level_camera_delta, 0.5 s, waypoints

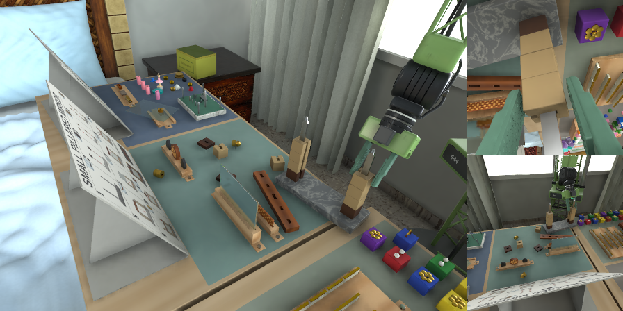R 323 455 543, -39 86 -34, 66 0 -75, 43. Base. Camera 585, 3 59 81, 100 -4 0

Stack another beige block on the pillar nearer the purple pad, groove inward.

R505488505500500500506 B500500500
